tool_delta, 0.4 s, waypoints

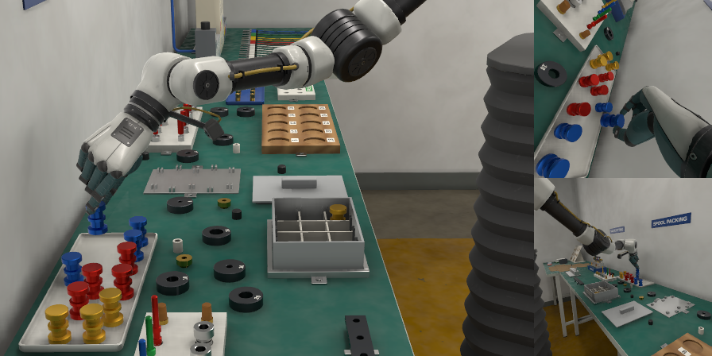R -259 432 1061, -49 87 11, -25 -2 -97, 14, tips 15 27 124, 15 66 125, 7 45 63, -10 42 56, -22 42 51. Base. Camera 551, 0 35 94, 100 0 0

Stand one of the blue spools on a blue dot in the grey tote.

R601399428516493525486t501510497i502490498m500500500r500500500l500500500 B500500500
